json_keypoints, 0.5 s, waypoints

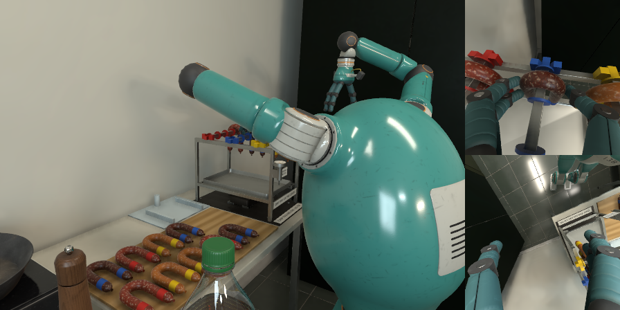R 329 -279 403, 0 0 -100, 0 100 0, 126, tips 0 -75 146, 12 74 147, -12 74 147. L 571 -65 276, 40 -66 -64, -87 -49 -4, 65, tips 0 43 145, 12 -41 147, -12 -38 146. Base. Camera -476 757 504, 81 -54 -23, -55 -83 1
{"right": {"points": [329.1, -278.7, 522.6, 329.2, -351.6, 402.5, 329.4, -205.5, 402.8], "thumb": [0.0, -74.9, 145.6], "index": [11.5, 73.7, 146.7], "middle": [-11.5, 73.7, 146.7]}, "left": {"points": [523.4, 13.7, 353.1, 534.3, -86.1, 274.8, 608.1, -44.5, 278.0], "thumb": [0.0, 42.7, 145.2], "index": [11.5, -40.6, 146.6], "middle": [-11.5, -37.7, 146.1]}, "base": [0.0, 0.0, 0.000]}

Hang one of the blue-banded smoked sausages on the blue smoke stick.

{"right": {"points": [329.1, -278.9, 522.3, 329.1, -351.8, 402.2, 329.4, -205.7, 402.4]}, "left": {"points": [523.4, 13.6, 352.8, 529.1, -88.9, 274.1, 612.9, -41.6, 277.6], "thumb": [0.0, 49.7, 145.2], "index": [11.5, -47.3, 146.6], "middle": [-11.5, -45.9, 146.1]}}
